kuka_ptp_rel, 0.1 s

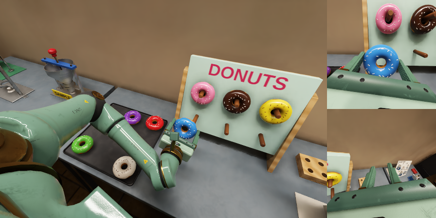R joints 116 30 -94 111 92 -137 -77, 569 -183 483, 83 -44 -35, -11 -73 68, 34. L joints 64 38 -114 117 10 -125 146, 480 193 153, 98 18 -11, 16 -97 -21, 90. Torso joints 373. Base. Head 35 44. Camera 122 47 614, 59 41 -69, 57 -82 0

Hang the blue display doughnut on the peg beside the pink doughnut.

R: PTP_REL {A1 -0.05, A2 0.02, A3 -0.01, A4 0.01, A5 -0.06, A6 0.04, A7 -0.01}
L: PTP_REL {A1 0.67, A2 -1.16, A3 -0.60, A4 -1.66, A5 -0.43, A6 0.81, A7 -0.24}
L: GRIP(82.1)
